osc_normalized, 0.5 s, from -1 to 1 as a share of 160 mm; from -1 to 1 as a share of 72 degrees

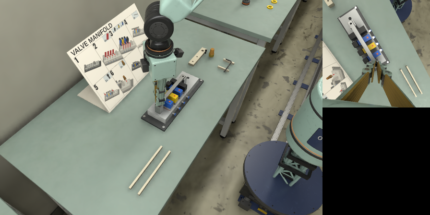R 446 -639 996, 0 0 -100, 63 78 0, 8. Camera 969 -280 1733, -52 -35 -78, -56 83 0

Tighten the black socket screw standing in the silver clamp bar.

[0.000, 0.000, 0.000, -0.002, -0.002, -0.610, 1.00]
